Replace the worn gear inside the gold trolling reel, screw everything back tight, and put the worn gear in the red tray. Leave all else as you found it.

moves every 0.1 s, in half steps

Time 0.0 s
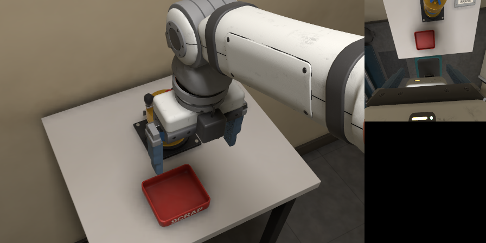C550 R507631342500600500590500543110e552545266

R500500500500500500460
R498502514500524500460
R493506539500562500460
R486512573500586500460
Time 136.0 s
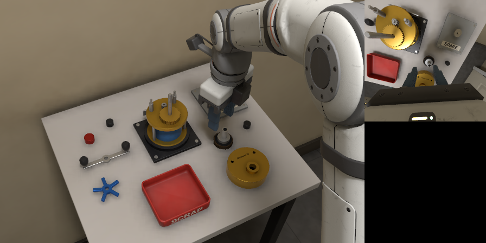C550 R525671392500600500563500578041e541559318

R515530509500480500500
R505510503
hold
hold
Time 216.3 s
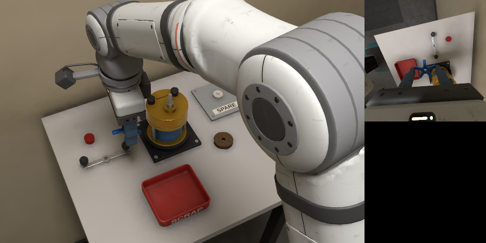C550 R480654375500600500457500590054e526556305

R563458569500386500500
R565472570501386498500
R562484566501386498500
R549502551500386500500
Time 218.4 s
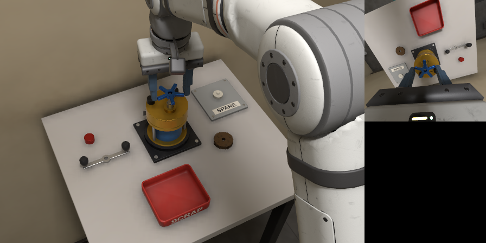C550 R497653394500600500403500478054e531560316

R500526500
R500524500
R500512500501508503500
R500504500501548503500
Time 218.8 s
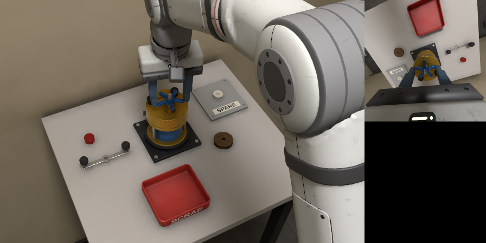C550 R497657394500600500401500484054e530560317

R500504500500592500500
R500504500500614500500
R500504500500620500500
R500504500502620501500
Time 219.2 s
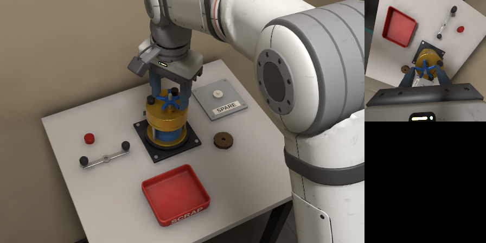C550 R497657394500600500422500562054e530560317

R500504500502620501500
R500504500502620501500
R500504500502620501500
R500504500502618501500
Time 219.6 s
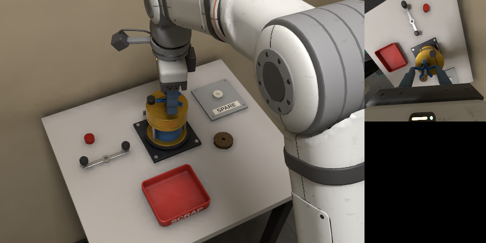C550 R497657394500600500498500600054e530560317

R500504500502618501500
R500504500502620501500
R500504500502620501500
R500504500501620498500
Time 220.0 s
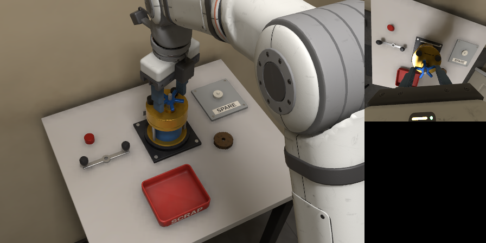C550 R497657394500600500575500566054e530560317

R500504500501620498500
R500504500501620498500
R500504500501620498500
R500504500501620498500
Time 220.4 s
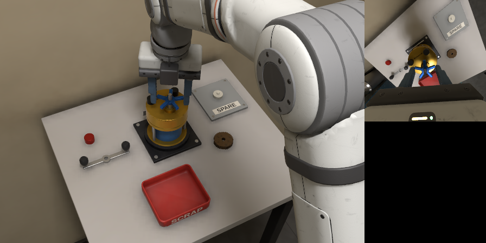C550 R497657394500600500600500494054e530561317

R500504500500620500500
R500504500500620500500
R500504500500620500500
R500504500500618500500
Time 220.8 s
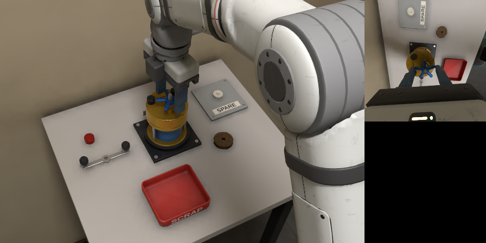C550 R497657394500600500550500413054e531560317

R500504500500618500500
R500504500500620500500
R500504500500620500500
R500504500500620500500
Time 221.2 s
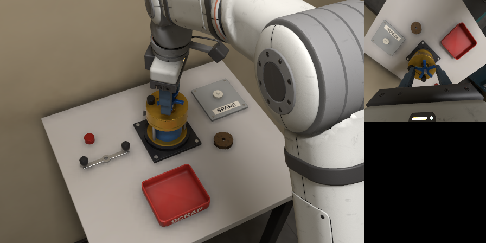C550 R497657394500600500465500406054e531560317

R500504500500612500500
R500504500500570500500
R500504500500526500500
R500504500500506500500
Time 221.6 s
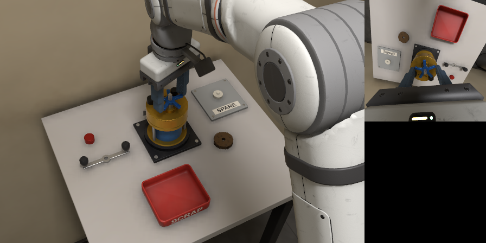C550 R497657394500600500430500429054e530560317

hold
hold
R500504500500500500512
hold
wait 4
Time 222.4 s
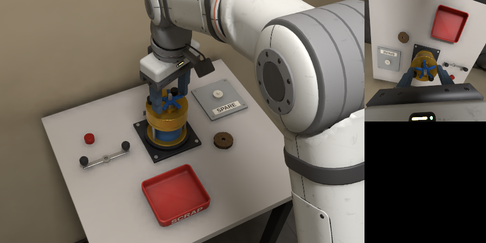C550 R497658394500600500429500429065e530561317

hold
hold
R500500500500492500500
R500500500500454500500
